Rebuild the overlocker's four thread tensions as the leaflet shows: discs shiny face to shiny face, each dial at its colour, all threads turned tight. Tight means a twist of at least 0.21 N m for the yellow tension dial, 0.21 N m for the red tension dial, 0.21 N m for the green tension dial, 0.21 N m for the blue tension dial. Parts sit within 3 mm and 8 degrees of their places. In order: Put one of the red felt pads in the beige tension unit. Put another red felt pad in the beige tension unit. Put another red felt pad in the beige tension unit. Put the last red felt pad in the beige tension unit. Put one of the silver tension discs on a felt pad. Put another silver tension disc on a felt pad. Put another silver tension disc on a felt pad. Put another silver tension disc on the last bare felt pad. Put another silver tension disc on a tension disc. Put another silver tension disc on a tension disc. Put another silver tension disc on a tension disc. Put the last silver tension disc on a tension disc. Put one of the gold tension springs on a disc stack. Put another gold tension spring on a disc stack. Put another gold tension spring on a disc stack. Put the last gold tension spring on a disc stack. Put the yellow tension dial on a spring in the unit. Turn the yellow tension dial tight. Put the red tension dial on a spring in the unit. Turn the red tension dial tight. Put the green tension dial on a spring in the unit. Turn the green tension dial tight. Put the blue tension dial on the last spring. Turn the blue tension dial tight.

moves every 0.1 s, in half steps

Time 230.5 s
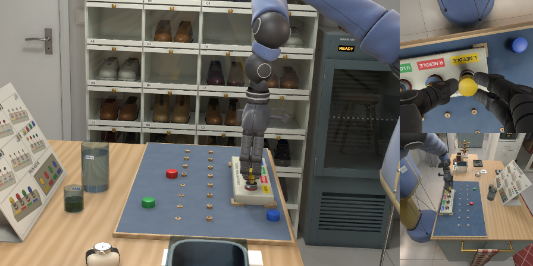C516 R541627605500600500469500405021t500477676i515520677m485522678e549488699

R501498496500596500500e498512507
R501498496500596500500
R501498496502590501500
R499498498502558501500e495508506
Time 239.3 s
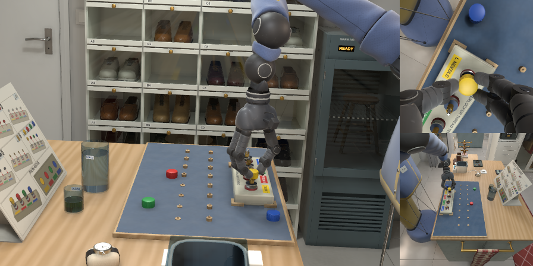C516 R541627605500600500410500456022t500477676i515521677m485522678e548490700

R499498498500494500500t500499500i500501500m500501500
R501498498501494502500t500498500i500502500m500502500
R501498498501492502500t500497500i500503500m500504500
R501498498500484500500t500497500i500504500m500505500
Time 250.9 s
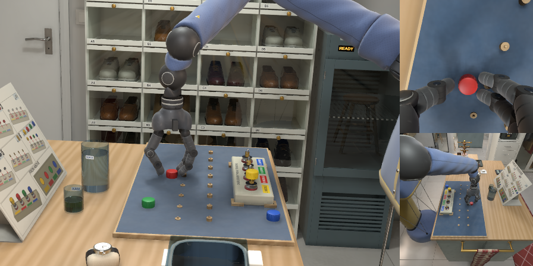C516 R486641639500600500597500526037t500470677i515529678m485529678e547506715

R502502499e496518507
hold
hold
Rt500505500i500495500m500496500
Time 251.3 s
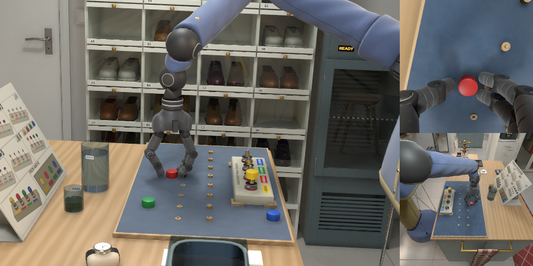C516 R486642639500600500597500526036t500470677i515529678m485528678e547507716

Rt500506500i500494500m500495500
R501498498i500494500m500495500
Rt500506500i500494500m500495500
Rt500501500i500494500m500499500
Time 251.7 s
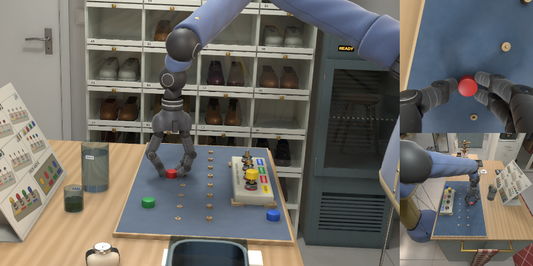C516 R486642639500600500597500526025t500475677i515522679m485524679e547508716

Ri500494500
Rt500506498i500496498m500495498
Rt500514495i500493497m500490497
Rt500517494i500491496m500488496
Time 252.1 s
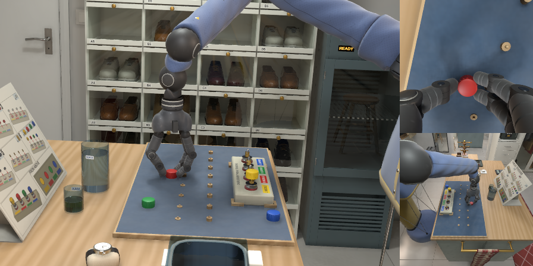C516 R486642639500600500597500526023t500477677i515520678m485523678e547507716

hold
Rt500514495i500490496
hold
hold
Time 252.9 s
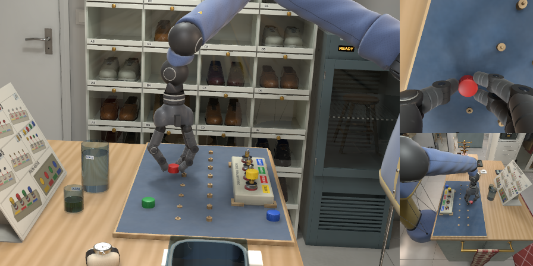C516 R488637639500600500594500534022t500477676i515520678m485523678e549505717

R552448484500446500500
R571450479500428500500t500515494i500490496m500487496e530452503
R579456476500418500500t500517494i500488496m500486496e532452501
R579462478499414498500t500518493i500487496m500484495e530458501
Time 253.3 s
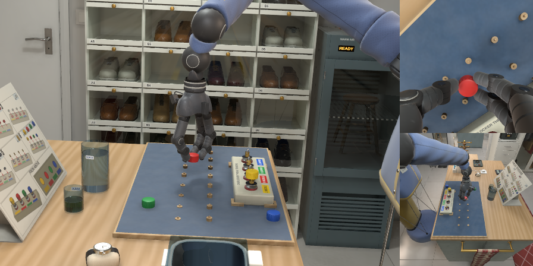C516 R503627634499600500563501578022t500477676i515520678m485523678e555494717

R577468479501414498500t500519492i500486495
R575472479499416498500
R577474479499416498500e525470505
R581476478499416498500e525468501
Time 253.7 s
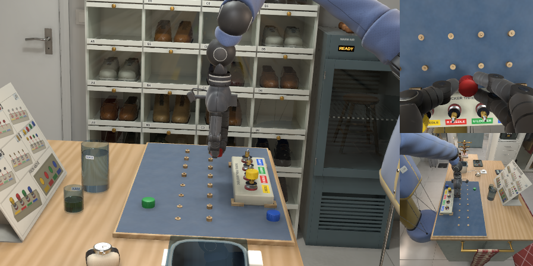C516 R519621630499600500504500600021t500478676i515520678m485523678e561486718

R589476475499416498500e525470499
R592478474499420498500e523474501
R587480476499436498500e519478501
R577486479499456498500e514486498
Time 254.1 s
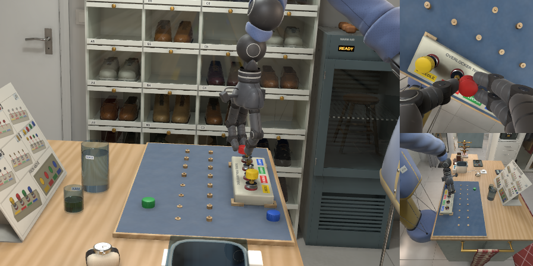C516 R538617625499600500452500588021t500478676i515520678m485523678e566479716

R556494483499478498500
R534500488
R515502493t500516494i500488496m500485495
Rt500513496i500491497m500488496
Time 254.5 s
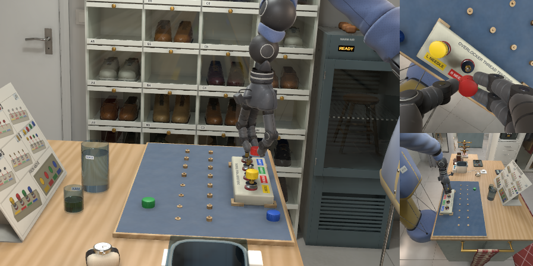C516 R544618623500600500447500585021t500478676i515520678m485523678e567478716

hold
hold
R494502493
R486508488
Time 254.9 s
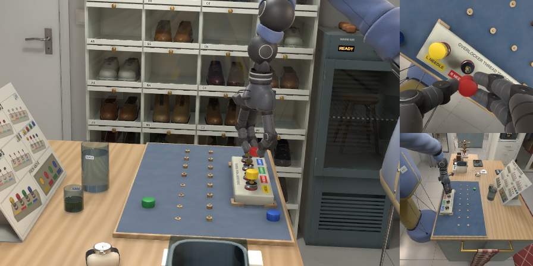C516 R543618623500600500447500585022t500477677i515520678m485523678e566478715

R485516486
R488518489
R496518493
R501516496
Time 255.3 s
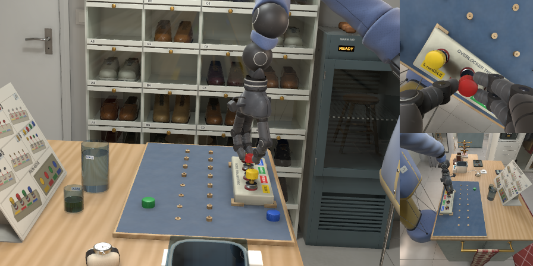C516 R541623621500600500447500585022t500477677i515520678m485523678e562481713

R501512498
R499506498
R501504498
R503504497
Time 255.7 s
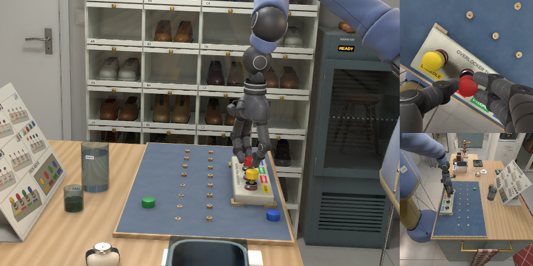C516 R541625621500600500447500585022t500477677i515520678m485523678e561483713

R503506497
R501508498
R501506498e497502497
Re501498498
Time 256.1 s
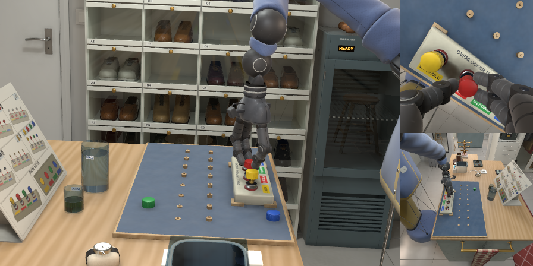C516 R541626621500600500447500585022t500477677i515520678m485523678e560483712

Rt500516494i500489496m500486495
Rt500517493i500488496m500485495
R501500498500504500500t500519492i500486495m500483494
R501500498500522500500
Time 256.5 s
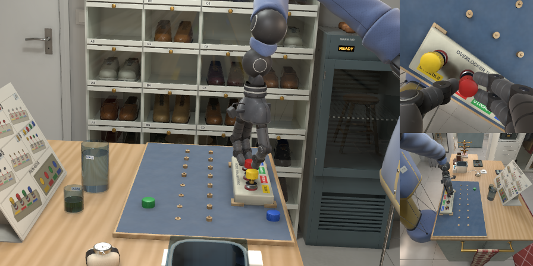C516 R541626621500600500450500587021t500478676i515520678m485523678e560483711

R501498498501546502500
R499498498501570502500
R499500498500588500500e498510507
R499498498500594500500
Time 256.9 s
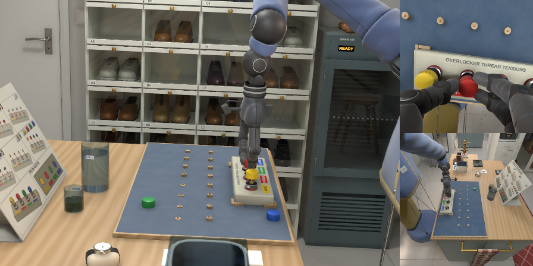C516 R540626621500600500503500600021t500478676i515520678m485523678e559484712

R501498496500596500500
R501500496500598500500e496512507
R501498498501598502500
R501498496501596502500
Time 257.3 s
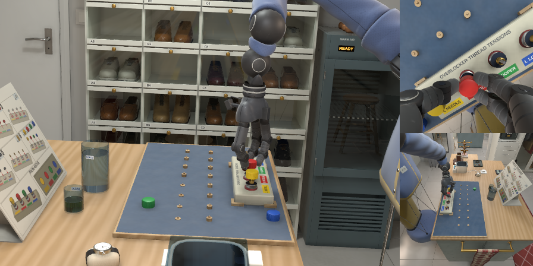C516 R540626622500600500569500573021t500478676i515520678m485523678e559485713

R501500496500596500500e498512509
R501498496500596500500
R501498496501596502500
R501500496501598502500e498512509
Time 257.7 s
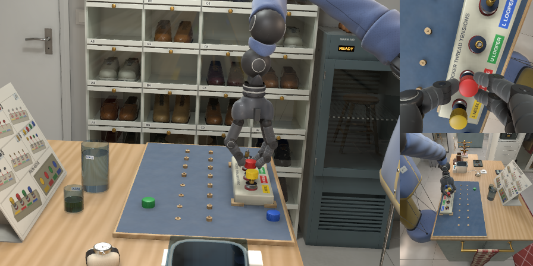C516 R540627622500600500600500509021t500478676i515520678m485523678e558488715

R501498496500598500500
R500498494500596500500e498510509
R500500494501596502500
R500498494501596502500e498510507
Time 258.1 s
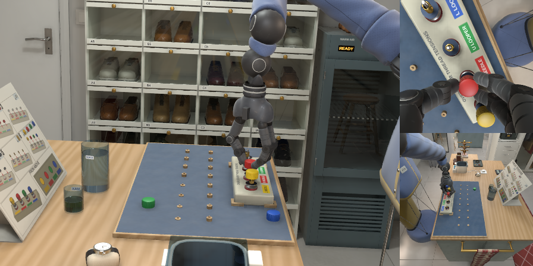C516 R541627623500600500580500441021t500478676i515520678m485523678e558489716

R500498494501596502500
R498498494501598502500e498512509
R498498494500598500500e500510508
R498498494500596500500
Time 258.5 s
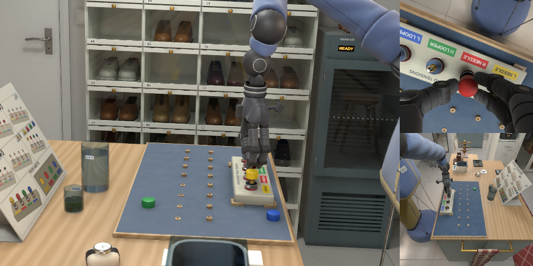C516 R541627623501600500521500402021t500478676i515520678m485522678e558490716

R498498494501596502500e498512509
R498498494501596502500
R498498494501596502500e500508508
R496500495501598502500
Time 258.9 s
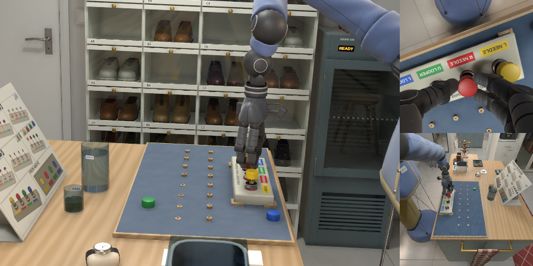C516 R542627622500600500451500413021t500477676i515519678m485522677e557492717

R497498497501598502500e500508508
R497498497501596502500
R499500496501590502500e498508509
R498498499501556502500
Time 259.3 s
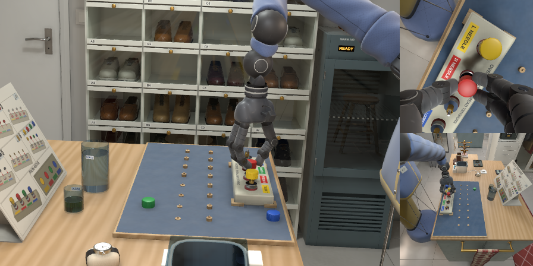C516 R542627622500600500407500462021t500477676i515519677m485522677e556493717

R498498499500520500500
R498498499500504500500
hold
hold
R500498500501496502500t500515495i500491497m500489497
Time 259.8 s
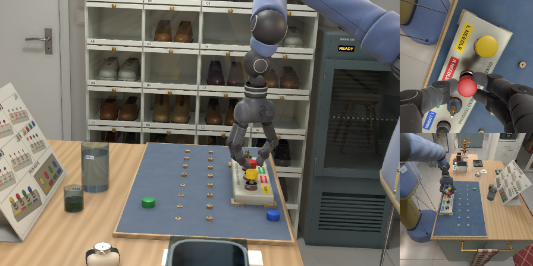C516 R542627622501600500406501467021t500477676i515519677m485521677e556493717

R498498501501494502500t500505498i500497499m500496499
R498498501500494500500t500499500i500501500m500501500
R500500500500492500500t500498500i500502500m500502500
R500500500500484500500t500498500i500503500m500504500
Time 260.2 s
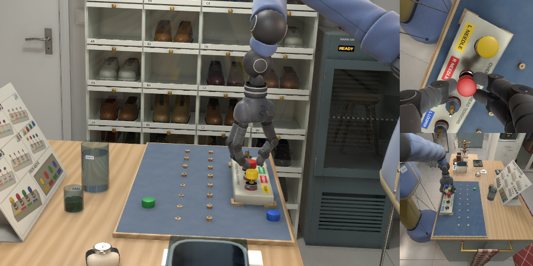C516 R541627622500600500407500463025t500474677i515520678m485522678e556493717

R500498500500472500500t500497500i500504500m500505500
R500498500500444500500t500496500i500508500e506496505
R502496499500418500500m500503500
R501496498500406500500t500499500i500505500e504496505
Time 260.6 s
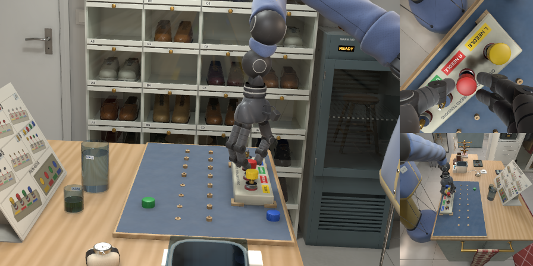C516 R541627622500600500429500430035t500470677i515527678m485527678e557492717

R499496498500404500500
R499498498500404500500m500501500e503496503
R499498498500404500500
R499496498500404500500e505496503
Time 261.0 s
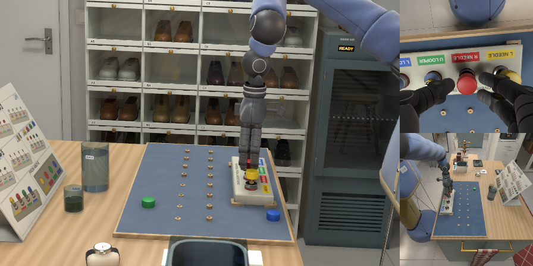C516 R540627622500600500493500400036t500470677i515529678m485528678e557491717

R501498498500404500500
R501498498500404500500e502496501
R499498496500404500500
R499496496500404500500e502496499
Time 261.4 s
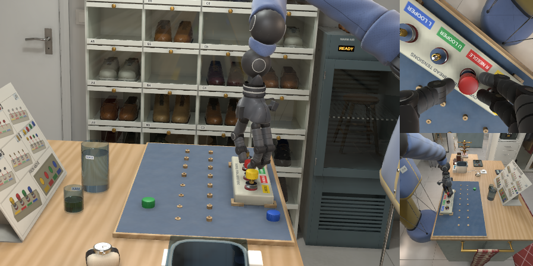C516 R540627622500600500561500421036t500470677i515529678m485528678e558490716

R501498496499404498500
R501496496500404500500e504496499
R501498496500404500500
R503496495500404500500e503494497
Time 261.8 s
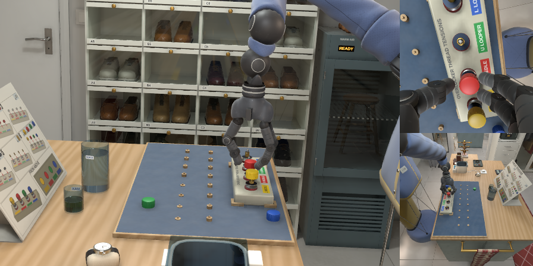C516 R540627622500600500598500481036t500470677i515529678m485528678e558488715

R503496495500404500500
R503496497500406500500e504494499
R503498497500406500500
R503498495500404500500e502496501
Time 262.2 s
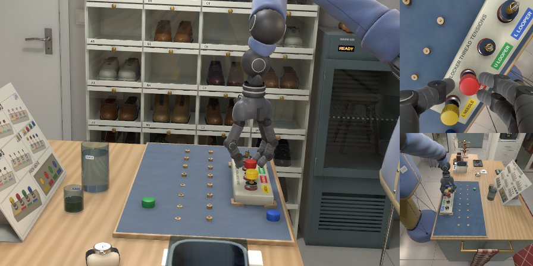C516 R540626621500600500586500550036t500470677i515529678m485528678e558486713

R503498495500404500500
R503496497500404500500e504496501
R503498497499404498500e505494503
R503498497499404498500
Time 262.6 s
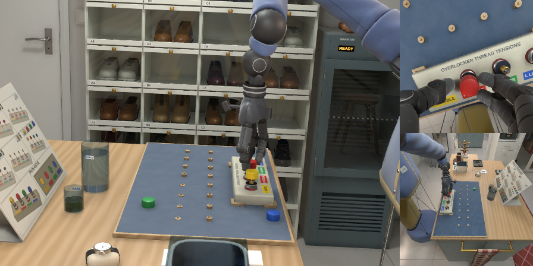C516 R540626621500600500531500595036t500470677i515529678m485528678e559485712

R504496499500404500500e503496503
R504496499500404500500
R506498498500406500500e505496503
R506498498500404500500
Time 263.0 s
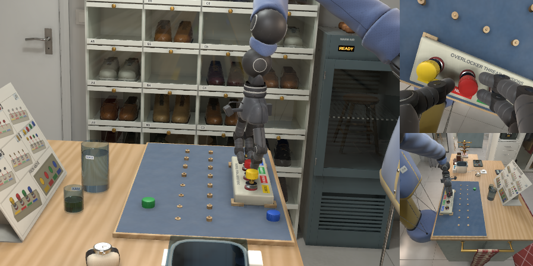C516 R541626621500600500461500592036t500470677i515529678m485528678e559483711

R504496499499404498500e505494503
R504498499499404498500
R502498499500406500500e505496503
R502498501500404500500
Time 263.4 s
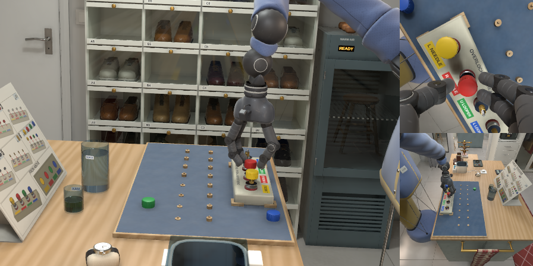C516 R541626621500600500410500543036t500470677i515529678m485528678e560482711

R502496499500424500500t500505500i500496500m500496500e504498505
R502496499500460500500
R501498498500488500500t500505500i500496500m500496500
R503498497500500500500t500501500i500496500m500496500
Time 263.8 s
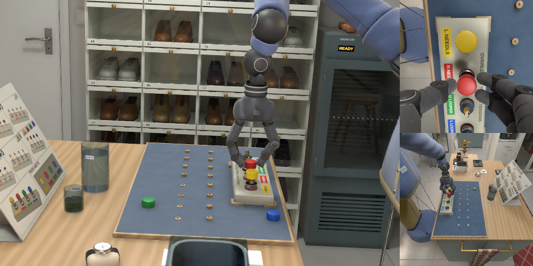C516 R541626622500600500400500508029t500474677i515525678m485525678e561481711

R501498498500510500500i500496500m500496500
R501498498500520500500i500496500m500496500
R501498496500542500500i500496500m500496500e499504504
R501498496500570500500i500496500m500501500
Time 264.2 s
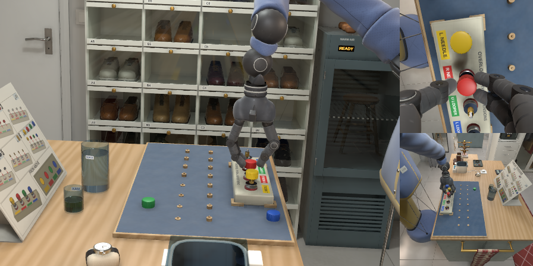C516 R541626621500600500403500525026t500473677i515521678m485523678e560481711

R503498495501590502500i500496500e498508507
R501498498501596502500t500504499i500499500m500496499
R501498498500596500500t500512496i500494497m500490497e498510507
R501498498500598500500t500518493i500489495m500484495
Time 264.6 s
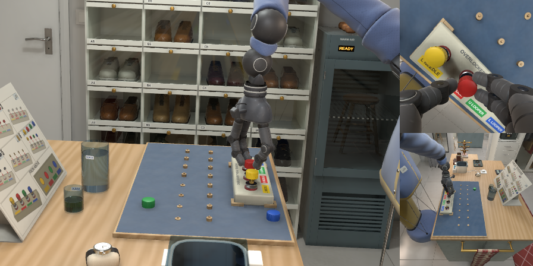C516 R541626621500600500442500581023t500476676i515519678m485524678e560483712

R501498498502598499500t500519492i500487494m500482494
R501498498502596499500t500518493i500487495e497510505
R503496495501596502500
R503496495501598502500m500482494e498510509
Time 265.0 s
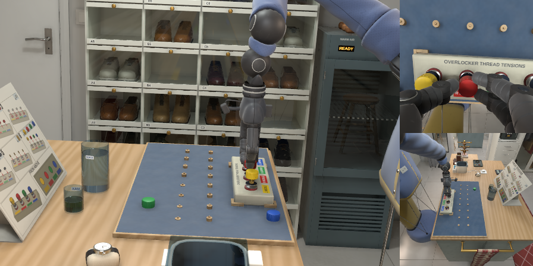C516 R540626621500600500511500599021t500478676i515518677m485524678e559484712

R501498496500598500500t500516494
R501496496500596500500e498510507
R503496495501596502500
R503498495501598502500e499512511
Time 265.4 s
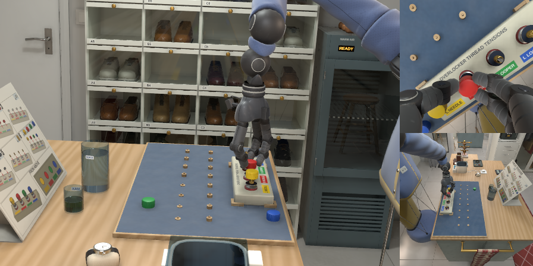C516 R540626622500600501574500567021t500478676i515519677m485524678e559486713

R500498494500598500500
R500496494500596500500e499512511
R500496494499596502500
R500498494501596502500e499510511
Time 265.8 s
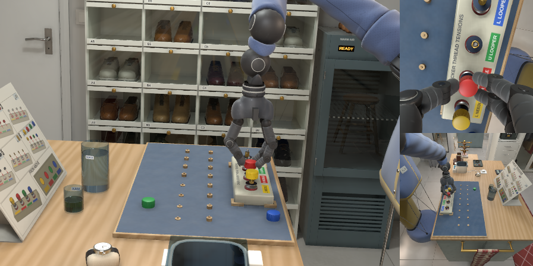C516 R540626623500600500600500501021t500478676i515519677m485524678e558488715

R500498492501598502500
R498496492501598502500e498510509
R498496492499598502500e501510510
R498498492501596502500e497512511
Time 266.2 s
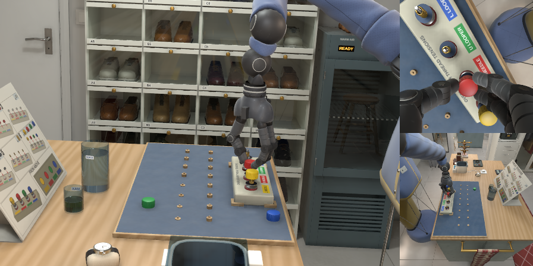C516 R541626623500600500575500434021t500477676i515519677m485523678e558489716

R496498493501596502500e498510509
R496498493501596502500e499508511
R496496495501598502500e501510510
R496498495501598502500
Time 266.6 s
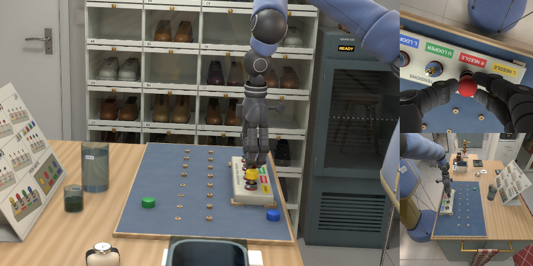C516 R542626622501600500512500401021t500477676i515518677m485523678e558490716

R496498495501598502500e499510511
R495498497501598502500
R497498497501596502500e500508508
R497498497501598502500
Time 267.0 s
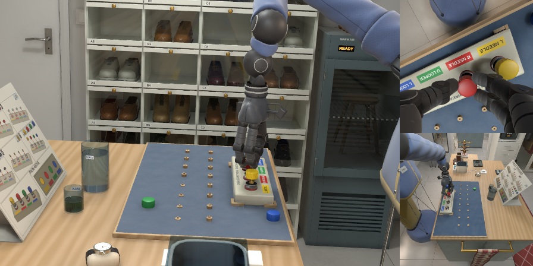C516 R542626622500600500443500418021t500476676i515517677m485522678e557492717

R498498499501598502500e500508508
R498498499501590502500
R498498499500556500500
R498498501500522500500
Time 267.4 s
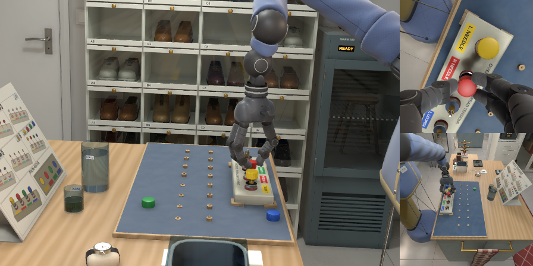C516 R541626621500600500407500464021t500476676i515517677m485522678e556493718

hold
hold
R501498502500496500500t500514495i500492497m500488496
R499498502500494500500t500505499i500497499m500496499
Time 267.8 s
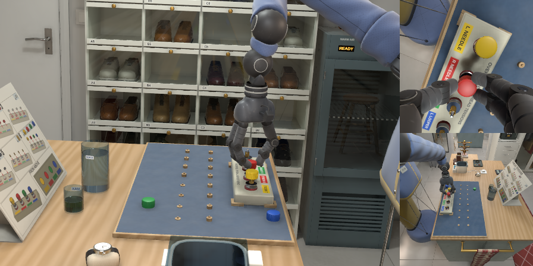C516 R541626621500600500406500466021t500476676i515517677m485522678e556493718

R499498502500492500500t500499500i500501500m500501500
R501498502501492502500t500498500i500502500m500502500
R501498502502484501500t500497500i500503500m500504500e502496499
R500498500502472499500t500496500i500504500m500505500
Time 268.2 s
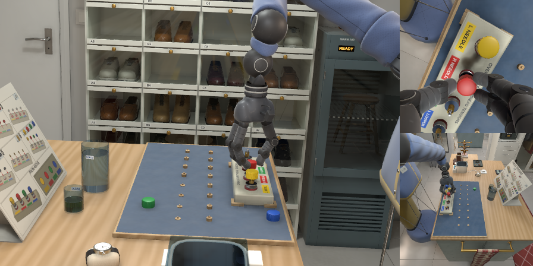C516 R541626622500600500409500459026t500473677i515520677m485524678e557493718

R500498500500444500500t500495500i500508500m500505500e503498503
R500498500500418500500t500497500i500509501
R502496499500406500500t500500499i500506501e505496503
R501498498500404500500t500501500
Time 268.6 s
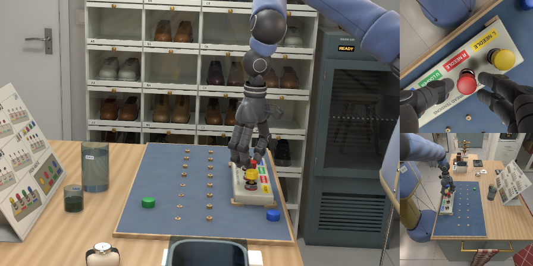C516 R541627622500600500442500418037t500469677i515528678m485528678e557492717

R499496498500404500500e505498503
R499498498499404498500
R499498498499404498500e502496501
R499498498500404500500
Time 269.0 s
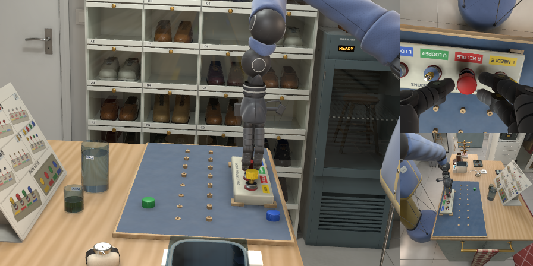C516 R540627622501600500511500401036t500470677i515529678m485529678e558491717

R499496496501404502500e504494499
R501498496500404500500
R501496496500404500500e502496501
R501496496500404500500
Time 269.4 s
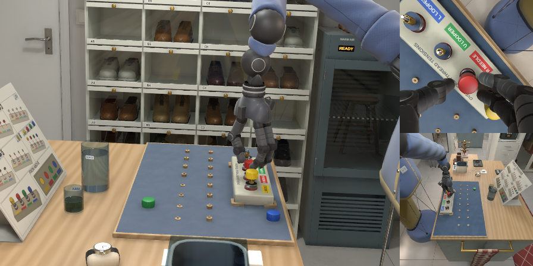C516 R540626622500600500574500433036t500470677i515529678m485529678e558489716

R501498496500404500500e502496499
R501498496500406500500
R501496498500404500500e504494499
R501498498500404500500
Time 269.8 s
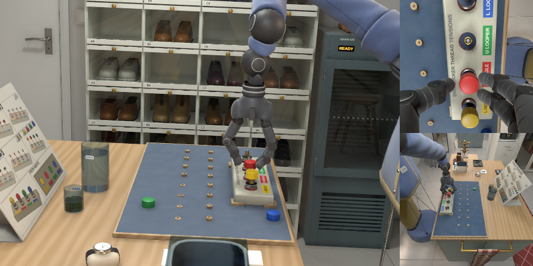C516 R540626622500600500600500499036t500470677i515529678m485529678e558487714

R503498495500404500500e502496499
R503498495500404500500
R503496495500404500500e504496501
R503498497499404498500
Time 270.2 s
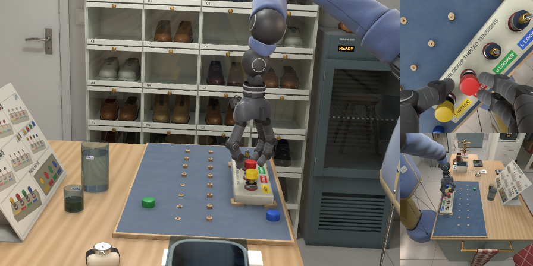C516 R540626621500600500576500565036t500470677i515529678m485529678e558486713

R505498496499404498500e502496501
R503498497500404500500
R503496497500406500500e504494499
R506498498500406500500
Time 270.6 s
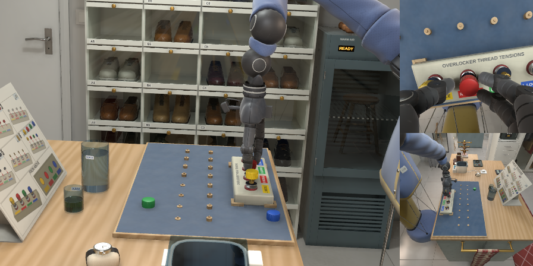C516 R540626621500600500514500599036t500470677i515529678m485529678e559484712

R506498498500404500500e505494503
R504498499500404500500
R503496497499404498500e503496503
R504498499499404498500
